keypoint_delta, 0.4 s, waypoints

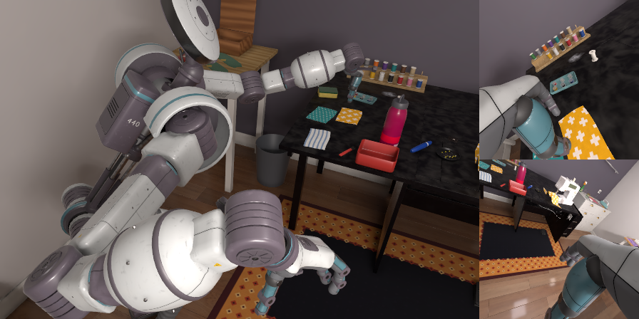R 132 610 473, 0 100 0, 90 0 43, 119, tips 21 -14 152, 30 130 154, 6 130 155. L 556 790 1721, 0 100 0, -39 0 -92, 31, tips 21 -21 153, 22 -91 154, 8 -55 92. Base. Camera 1643, 3 56 83, 100 -5 0

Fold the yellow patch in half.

R499500500501499501501499501t500500500i500500500 L502505498499500498503499506t500500500i499497500m500500501
